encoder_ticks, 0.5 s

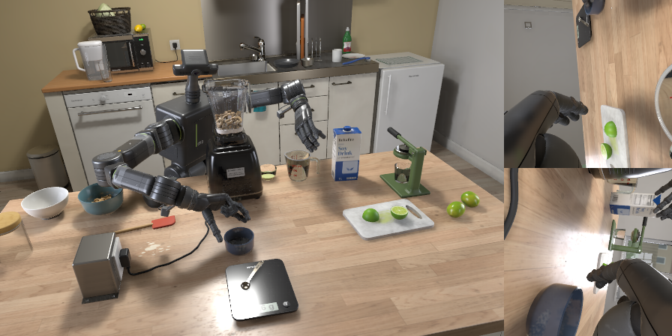R joints 112 74 -99 71 140 -55 -123, 610 -470 967, 78 -2 -63, 3 100 0, 96, tips 15 -12 123, 24 106 124, 6 106 125, -10 40 66, -21 39 60. L joints 111 20 -79 80 75 -55 -32, 655 -20 1074, 72 9 -69, -12 99 0, 96, tips 15 12 123, 22 -105 124, 4 -106 125, -13 -107 122, -28 -105 102. Torso joints 186. Camera 1213 -1175 1628, -53 72 -45, 82 57 -5
3320,2889,926,2857,3645,1418,645,96,15,-12,123,24,106,124,6,106,125,-10,40,66,-21,39,60,3315,2276,1153,2963,2900,1420,1681,96,15,12,123,22,-105,124,4,-106,125,-13,-107,122,-28,-105,102,186

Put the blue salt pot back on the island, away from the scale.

3269,2863,925,2818,3685,1441,589,96,16,-12,123,23,106,124,6,106,125,-10,40,66,-21,39,60,3315,2277,1153,2964,2899,1420,1681,96,15,12,123,21,-105,124,4,-106,125,-13,-106,122,-28,-105,102,186
